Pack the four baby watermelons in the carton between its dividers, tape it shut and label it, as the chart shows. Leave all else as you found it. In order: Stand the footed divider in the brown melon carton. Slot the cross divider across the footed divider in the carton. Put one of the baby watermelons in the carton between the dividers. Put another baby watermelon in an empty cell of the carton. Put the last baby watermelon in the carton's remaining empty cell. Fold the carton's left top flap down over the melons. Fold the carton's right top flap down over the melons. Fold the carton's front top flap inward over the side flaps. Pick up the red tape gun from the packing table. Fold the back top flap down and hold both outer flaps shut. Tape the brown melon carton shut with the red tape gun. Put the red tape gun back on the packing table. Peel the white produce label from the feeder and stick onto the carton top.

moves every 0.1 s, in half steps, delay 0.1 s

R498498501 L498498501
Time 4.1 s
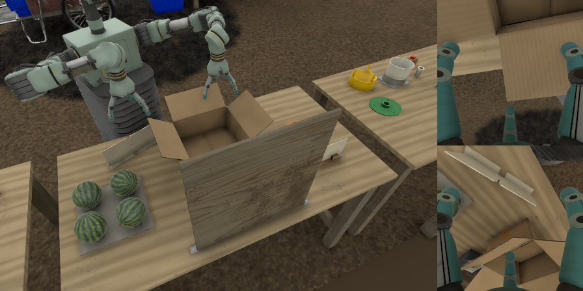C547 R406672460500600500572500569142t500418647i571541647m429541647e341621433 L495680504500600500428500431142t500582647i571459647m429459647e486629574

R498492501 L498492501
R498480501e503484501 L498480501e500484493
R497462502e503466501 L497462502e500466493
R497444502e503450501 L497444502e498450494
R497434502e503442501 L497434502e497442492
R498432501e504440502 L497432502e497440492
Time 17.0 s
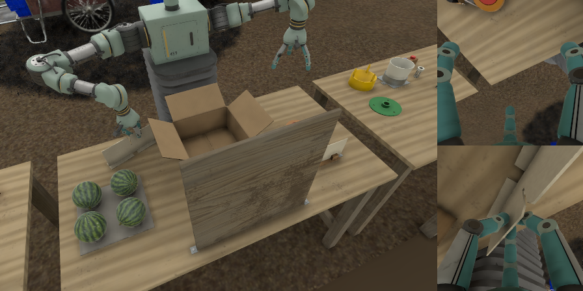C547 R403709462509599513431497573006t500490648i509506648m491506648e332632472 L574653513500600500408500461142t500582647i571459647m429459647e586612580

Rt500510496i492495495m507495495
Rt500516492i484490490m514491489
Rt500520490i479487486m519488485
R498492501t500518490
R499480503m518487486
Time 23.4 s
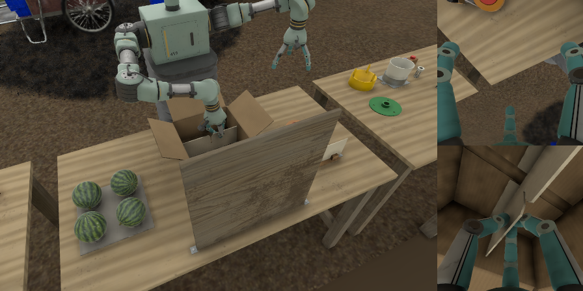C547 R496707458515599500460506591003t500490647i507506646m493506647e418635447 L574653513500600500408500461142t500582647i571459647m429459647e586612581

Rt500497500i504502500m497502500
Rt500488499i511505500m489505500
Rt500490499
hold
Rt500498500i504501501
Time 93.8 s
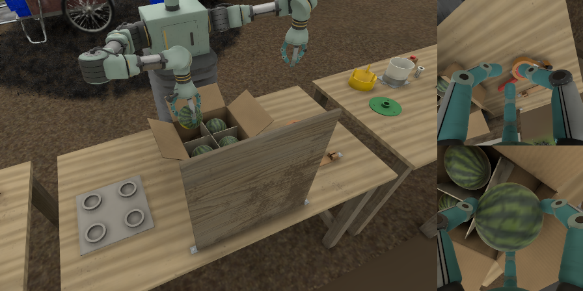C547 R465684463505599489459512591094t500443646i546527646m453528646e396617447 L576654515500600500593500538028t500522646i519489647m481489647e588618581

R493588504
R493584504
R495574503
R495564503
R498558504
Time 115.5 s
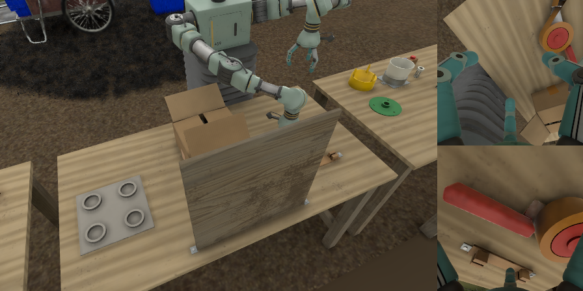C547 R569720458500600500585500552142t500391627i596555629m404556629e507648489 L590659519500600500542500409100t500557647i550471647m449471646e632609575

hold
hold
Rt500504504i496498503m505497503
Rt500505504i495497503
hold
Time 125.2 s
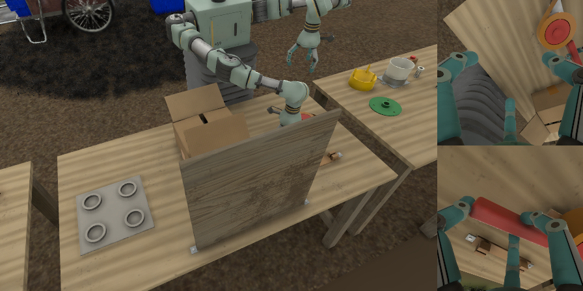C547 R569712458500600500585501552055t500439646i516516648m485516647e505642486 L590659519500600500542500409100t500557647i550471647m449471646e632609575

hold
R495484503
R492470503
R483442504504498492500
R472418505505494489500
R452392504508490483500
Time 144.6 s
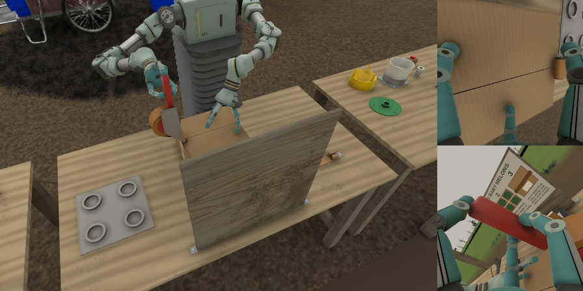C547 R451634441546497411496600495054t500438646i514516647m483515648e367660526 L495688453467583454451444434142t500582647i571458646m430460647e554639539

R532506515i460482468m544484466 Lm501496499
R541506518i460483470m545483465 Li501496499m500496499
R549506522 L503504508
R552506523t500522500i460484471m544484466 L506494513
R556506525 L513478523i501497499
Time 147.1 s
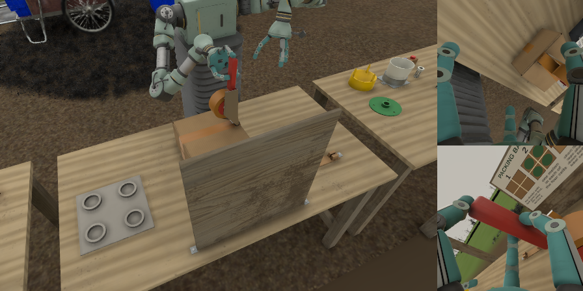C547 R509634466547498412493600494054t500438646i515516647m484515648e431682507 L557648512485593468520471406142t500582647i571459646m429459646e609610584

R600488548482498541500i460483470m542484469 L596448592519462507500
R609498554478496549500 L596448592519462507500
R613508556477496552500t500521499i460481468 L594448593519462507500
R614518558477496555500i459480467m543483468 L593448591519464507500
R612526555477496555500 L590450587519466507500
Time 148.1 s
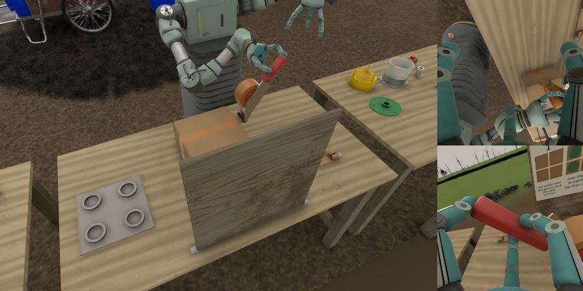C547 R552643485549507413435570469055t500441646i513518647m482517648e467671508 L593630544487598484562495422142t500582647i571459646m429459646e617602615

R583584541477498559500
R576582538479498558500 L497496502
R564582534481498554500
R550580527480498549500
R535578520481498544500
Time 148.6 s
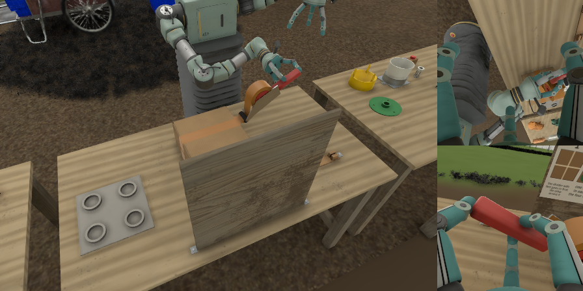C547 R569661492546513412415534460055t500440646i511518647m481516648e480669514 L594630545488598485563496423142t500582647i571459646m429459646e617601616

R525576515484498540500m547484466
R518574509485498539500
R517574510487500538500
R516572509486500536500
R514562510488500532500
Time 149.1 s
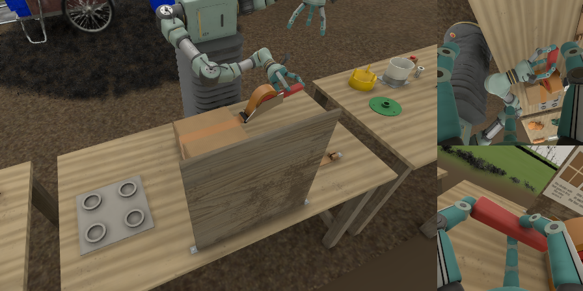C547 R575677495543515411410506457055t500440646i511518646m480516649e485669519 L594630545488598485563496423142t500582647i571459646m429459646e617601616

R508546509491500526500
R504530507493500519500
hold
hold
hold
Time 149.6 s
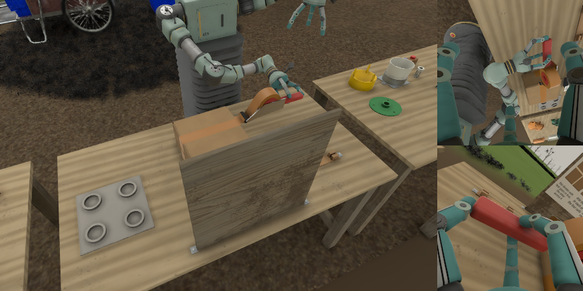C547 R578687496540517410410489458055t500440646i511518646m480516649e489671522 L594630545488598485563496423142t500582647i571459646m429459646e617601616

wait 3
R497494502498500504500
R494496499 L494498502
R492496498 L493496500
hold
hold
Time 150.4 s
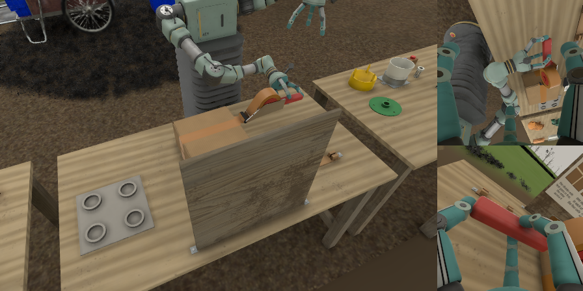C547 R577688496540517410410489457055t500440646i511518646m480516649e488671522 L594630545488598485563496423142t500582647i571459646m429459646e617601616

hold
hold
R497502502496500505500
R497510502493500507500
R496526501490500509500t499521499i462477467m548484465
R494540502486500512500
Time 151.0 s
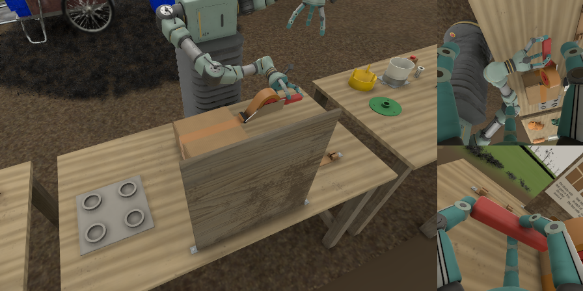C547 R577689496540517410410487458055t500440646i511518646m480516649e488671522 L593629545488598485563496423142t500582647i571459646m429459646e617601615

R494550502483500514500
R491554501481500515500
R487544499485500513500 L495498503
R483532497488500511500
R482516495
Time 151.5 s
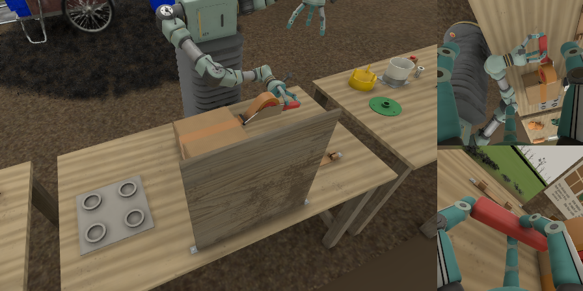C547 R576699495539510409412476460055t500440646i511518646m481516648e489675525 L593630545488598485563496423142t500582647i571459646m429459646e617601616

R483506497
R489500498
R493496500
hold
hold
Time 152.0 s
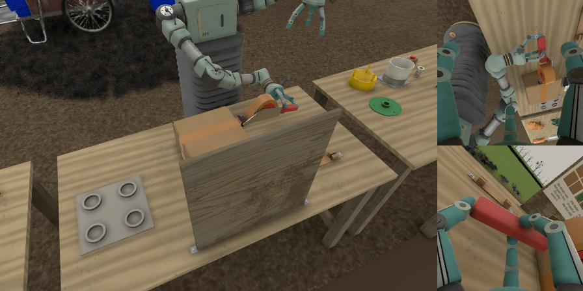C547 R574701495539509408412474460055t500440646i511517647m481516648e488676525 L593630545488598485563496423142t500582647i571459646m429459646e617601616

L496496501
hold
hold
hold
R492496498
hold
R491496497
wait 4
R493502497
R493508497
R493518497
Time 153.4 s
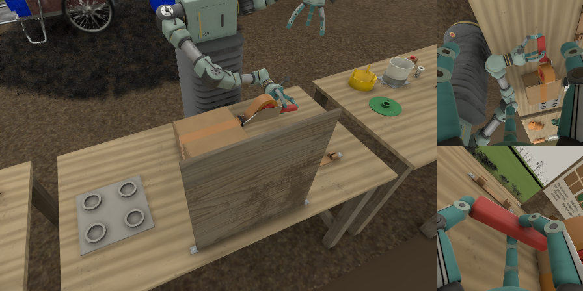C547 R574701495539509408412474460054t500439646i512516647m481515648e487676525 L593630545488598485563496423142t500582647i571459646m429459646e617601615

R493522497t499522499i463480469
R493526497
R492526498t499522499i462479468
R492528498
R494526499
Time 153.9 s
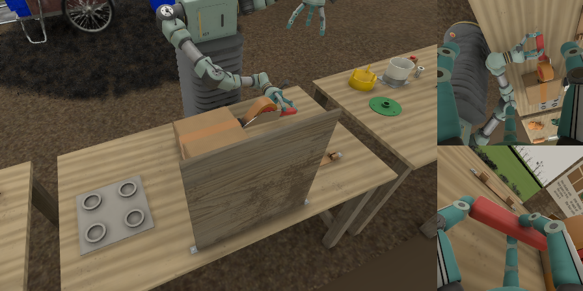C547 R574707495539509408412474460054t500438646i512516647m481515648e488678527 L593630545488598485563496423142t500582647i571459646m429459646e617601615

R494520499
R494512499
R494506499
hold
hold
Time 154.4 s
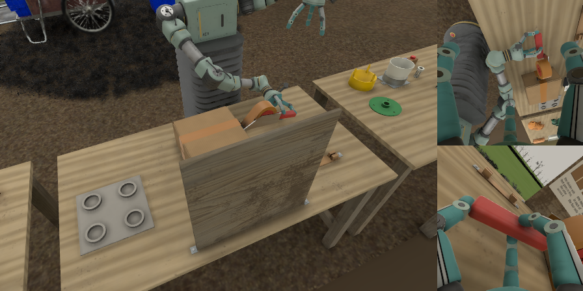C547 R574711495539509408412474460054t500438646i512516647m481515648e488680528 L593630545488598485563496423142t500582647i571459646m429459646e617601615

hold
R500490500
R505482504
R514462507
R521442513t499522500i462478467
R521416513
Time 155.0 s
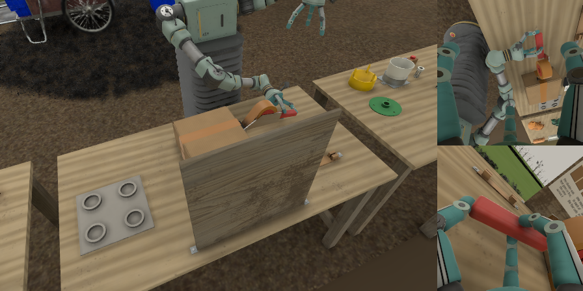C547 R575708495539509408412474460054t500439646i512517647m481515648e489679528 L593630545488598485563496423142t500582647i571459646m429459646e617601615

R512400511499500503500
R499396503503502505500
R489404495513506508500
R477424487525512512500t499522499i462479468
R465444480537518516500
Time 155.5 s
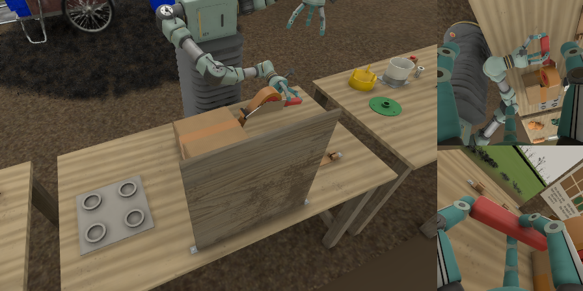C547 R577691495537514408412474460054t500439646i512517647m481515648e490673525 L593630545488598485563496423142t500582647i571459646m429459646e617601616

R457460476547522519500e500476486
R454468471552524520500e504466485
R453472469556526518500t499521500i461478467e505450479
R450476469557528517500e505438475
R450476469559528513500e506432474
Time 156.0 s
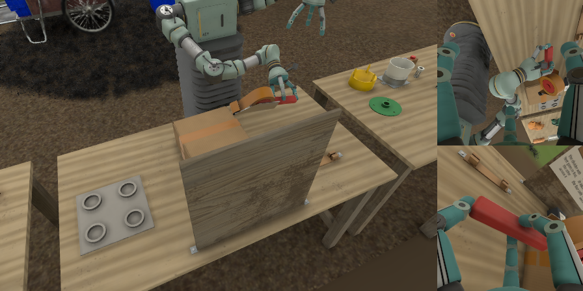C547 R568685489518552417408478467054t500439646i512517647m481515648e490665520 L593630545488598485563496423142t500582647i571459646m429459646e617601616

R450476469559528513500e501428473
R449476467560528510500e494424470
R449476467561528507500
R447476468561528505500
R448476470560528503500
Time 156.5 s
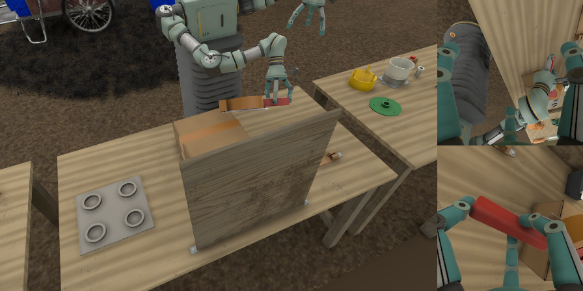C547 R558682483502580441404485476054t500439646i512517647m481515648e489654515 L593630545488598485563496423142t500582647i571459646m429459646e617601616

R448478470558526500500
R452478472554524497500
R460482476544520497500
R470484484531514499500
R481490493517508500500i460479466m546484464
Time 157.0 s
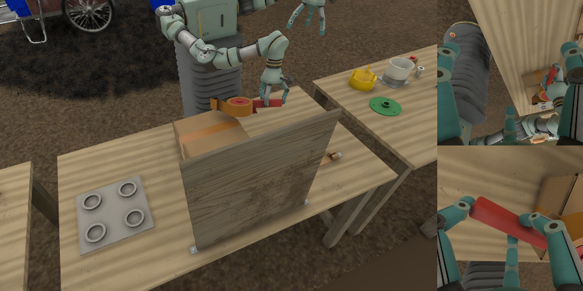C547 R550680478497597475401494488054t500439646i513516648m482516648e486645510 L593630545488598485563496423142t500582647i571459646m429459646e617601616

hold
hold
Ri460480467m545484465
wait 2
R495494503501500504500
B501500500
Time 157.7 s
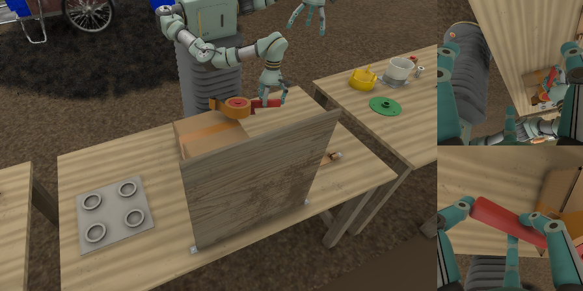C547 R548680477497598480401495490054t500439646i514516648m483515648e486643510 L593630545488598485563496423142t500582647i571459646m429459646e617601616

B507504500
B517510499
Ri459480466 B529517499
B538521498
B542523498
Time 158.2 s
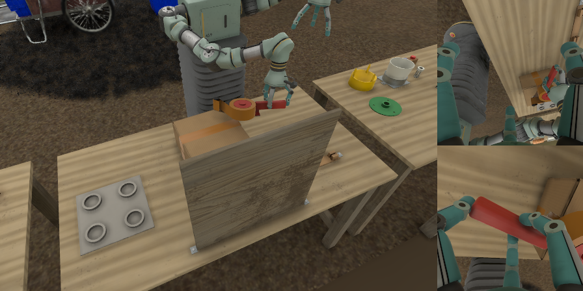C547 R555679472497598481401496491054t500439646i514516648m483515648e492642506 L600629540488598485563495422142t500582647i571459646m429459646e623601611

B541523498
B535520499
B526515499
Ri460481467 B514508499
R485488510
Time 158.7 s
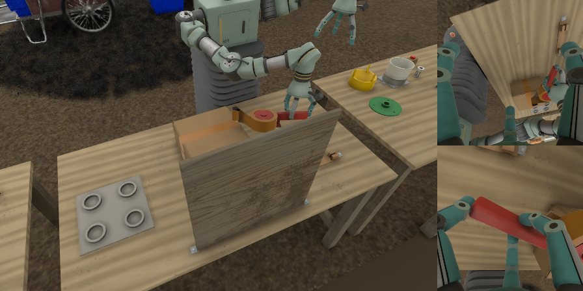C547 R573680457496598481401495491054t500439646i514516648m483516648e509643491 L619630525487598485563496422142t500582647i571459646m429459646e641601597

hold
hold
R498496504i459480466
hold
hold
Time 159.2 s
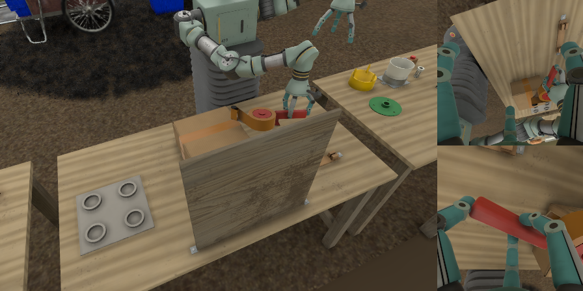C547 R572679458497598481401495491054t500439646i514516648m483516648e510643491 L618629525488598485562496422142t500582647i571459646m429459646e642601596

R497494502
hold
hold
hold
hold
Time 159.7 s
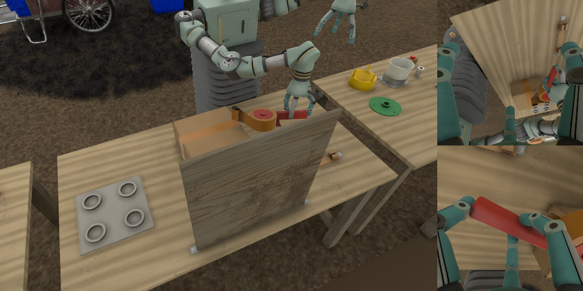C547 R572679458497598481401495491054t500439646i514516648m483516648e510643491 L618629525488598485562496422142t500582647i571459646m429459646e642601596

hold
R495496503499508503500
R492496503499518503500
R489500502500536500500
R488502501502552499500
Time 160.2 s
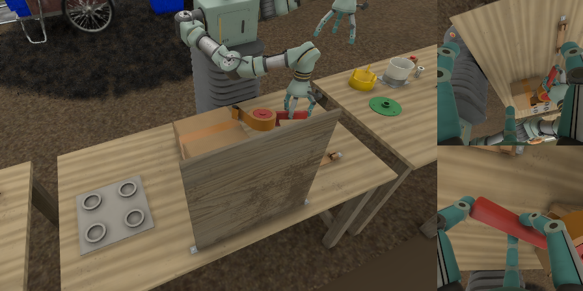C547 R572680458496598482400495497054t500439646i514516648m483516648e510642491 L618630525487598485562496422142t500582647i571459646m429459646e642601596

R487506499501566497500
R487506499501572497500
R486506500499576496500
R486504500499576496500
R486504500499578496500
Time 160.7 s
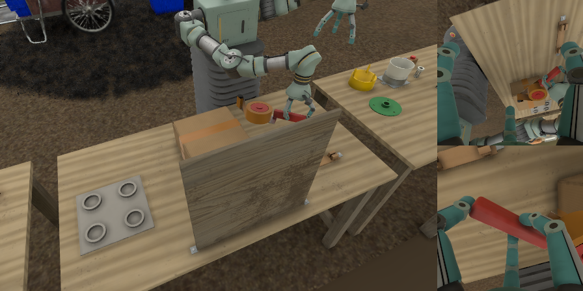C547 R571682457492599485409499541054t500439646i514516648m483516648e511641491 L618630525487598485562496422142t500582647i571459646m429459646e642601596

R484502498502578496500
R486502500502578496500
R486500500502578496500
R486498500503578498500
R484494498503578498500
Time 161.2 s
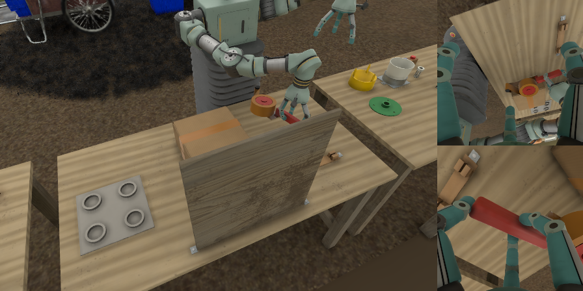C547 R569684456490599491448503585054t500439646i514516648m483516648e511638491 L618630525488598485562496422142t500582647i571459646m429459646e642601596

R484494498504576495500
R486496500502576496500
R483502500502578496500i460481467
R483508500504578495500
R483518500504578495500
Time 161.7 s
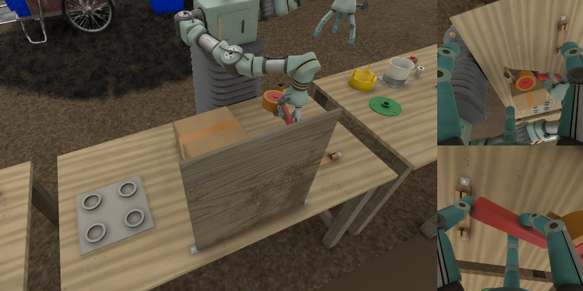C547 R567684455490599496494503600054t500439646i514516648m483516648e511637491 L618630525487598485562496422142t500582647i571459646m429459646e642601596

R484526501504578495500
R484536501505578497500
R484542501504578495500
R483546500504578495500
R483550500503576493500
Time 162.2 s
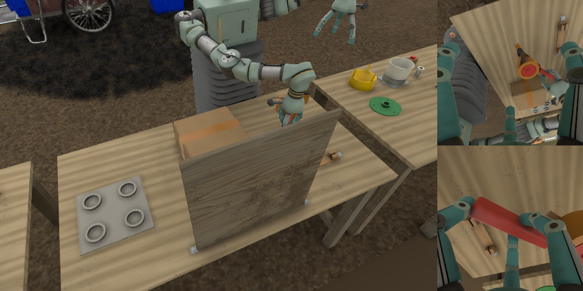C547 R565693454493600502551502586054t500439646i514516648m483516648e507641489 L618630525487598485562496422142t500582647i571459646m429459646e642601596

R484552501503572493500
R486556500503566493500
R488562503504552495500
R489568502504538495500
R492576503
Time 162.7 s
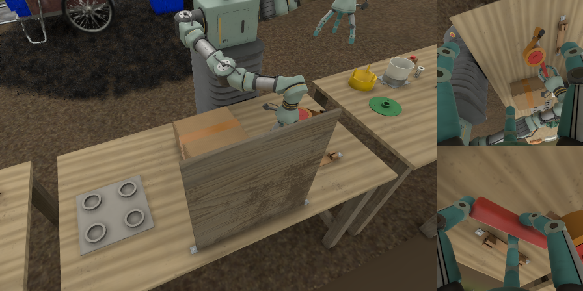C547 R563704454497600504581500559054t500439646i514516648m483516648e504647488 L618630525488598485562496422142t500582647i571459646m429459646e642601596

R494578502502510496500
R495570503
R496556505
R496536505m545482465
R496522505498500497500t500515501i466485477m537483475
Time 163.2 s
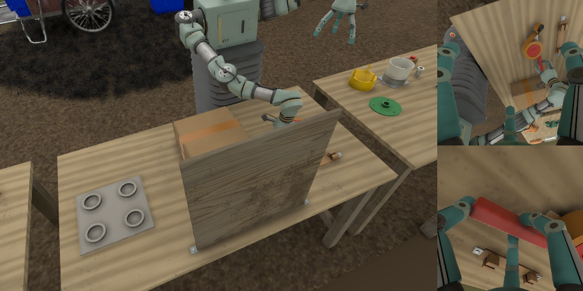C547 R563719453498600504585500553054t500439646i514516648m483516648e504655490 L618630525487598485562496422142t500582647i571459646m429459646e642601596

Rt500505500i487495494m514495494
R495502503t500499500i500501500m499501500
Rt500498500i501501500m498502500
Rt500497500i502502499m497502500
Rt500496500i502502499m497502500
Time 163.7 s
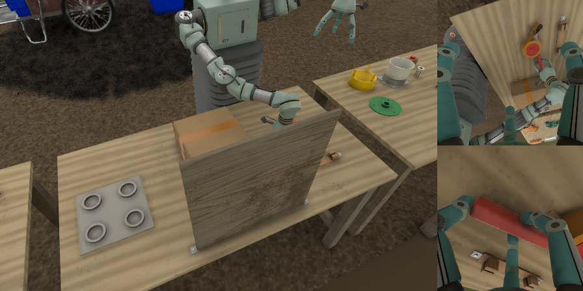C547 R563721453499600503585499553060t500436646i517517649m481517648e504658490 L618629525488598485562496422142t500582647i571459646m429459646e642601596

Rt500491500i518507498m482508498
Rt500486500i531512498m469514498
Rt500482499i538516499m465516498
Rt500478493i535516499m468515499
Rt500485493i524512499m478511499
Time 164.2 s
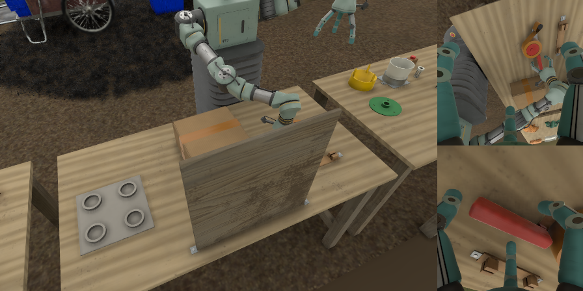C547 R563721454499600503585499553116t500418646i549530648m450531647e504658490 L618630525487598485562496422142t500582647i571459646m429459646e642601596

Rt500492495i513506499
Rt500499500
Rt500503503m498500500
Rt500505504
Rt500507504
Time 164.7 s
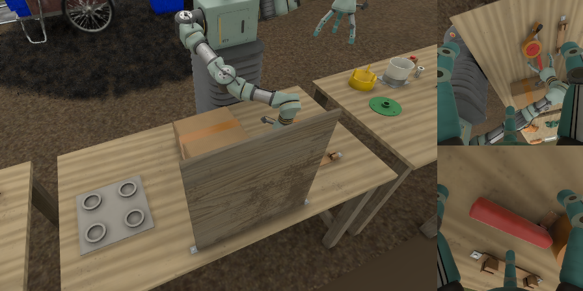C547 R563721454499600503585499553142t500408642i567539647m433539647e504658490 L618630525487598485562496422142t500582647i571459646m429459646e642601596

Rt500508504
Rt500508503
Rt500507502
Rt500506501
hold
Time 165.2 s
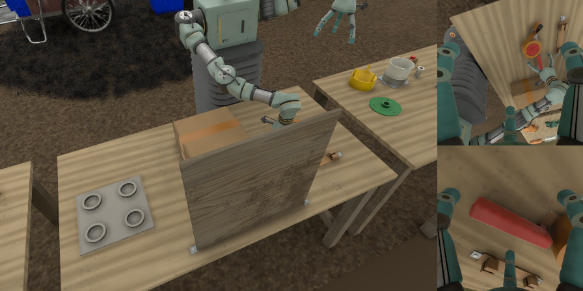C547 R563721454499600503585499553141t500420647i567539647m432539647e504658490 L618630525488598485562496422142t500582647i571459646m429459646e642601596

hold
hold
hold
hold
R493496504
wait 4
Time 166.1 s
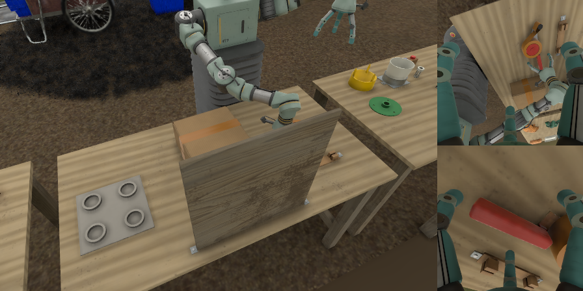C547 R563721454499600503585499553139t500423647i567539647m432539647e503658490 L618630525488598485562496422142t500582647i571459646m429459646e642601596

R497484502 Lt500491500i492504500m508504500
R497468502 Lt500488500i489506500m511506500
R497438502 Lt500489499i490506500m510506500
R495412503t500503500i497498500m504498500e498452482 Lt500492499i491506499m510506499
R495388503t500511500i490494500m510494500 Lt500494500i490506500m510506500
R495374503t500511500i490494500m510494500 Lt500495500i490506500m510506500
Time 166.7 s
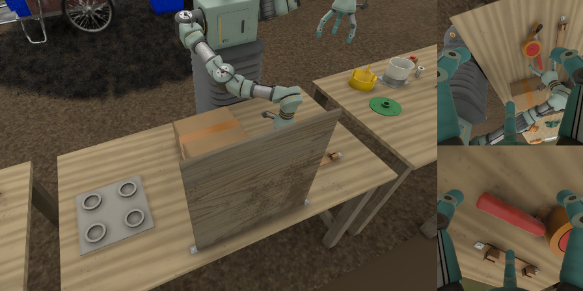C547 R563710454499600503585499553130t500427647i563537647m437536647e501652487 L618629525487598485562496422114t500567647i556468646m445468646e642601596

R495366503t500509500i490494500m510495500 Lt500494500i489506500m511506500
R497368502t500505500i490494500m510495500 Lt500493500i490506500m511506500
R497390502t500504500i490494500m510495500 Lt500492500i490506500m511506500
R498418504t500505500i490494500m510494500 Lt500491500i490506500m511506500
R496452505t500507500i490494500m510494500 Lt500491500i490506500m510506500
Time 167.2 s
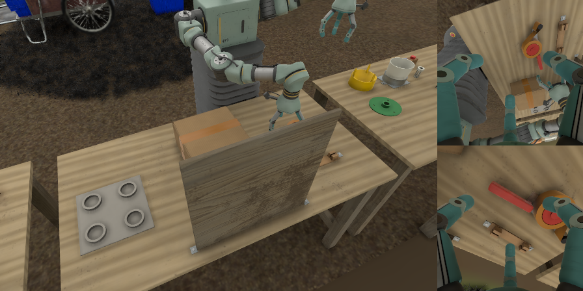C547 R563688454499600503585499553102t500437647i549528647m451529647e501640485 L618630525487598485562496422087t500558647i542476647m459476647e642601596

Rt500508500i490494500m510494500 Lt500491500i490506500m510506500
Rt500509500i490494500m510494500 Lt500491500i489506500m510506500
Rt500509500i490494500m510494500 Lt500489500i489506500m510506500
Rt500509500i489494500m510494500 Lt500488500i489506500m510506500
R497496502t500510500i489494500m511494500 Lt500488500i489506500m510506500
